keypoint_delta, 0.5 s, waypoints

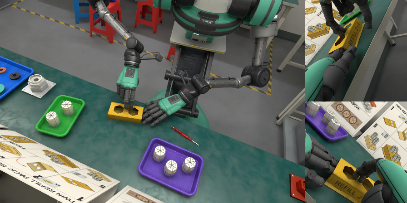R -21 635 541, -3 96 -26, -12 -26 -96, 60, tips 15 10 124, 23 85 126, 6 85 125, -10 40 66, -21 39 59. L 106 704 522, -19 98 -11, 89 22 39, 29, tips 55 -104 74, 27 -143 97, 4 -154 101, -17 -145 97, -40 -121 88. Base. Camera 1470, 8 75 65, 99 -11 0

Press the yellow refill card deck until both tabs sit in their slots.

R499497498501499499501503507t500500500i500500500m500498501r500500500l500500500 L499513496502498504528510514t500500500i500503502m497527521r500500500l499498497 B500500500
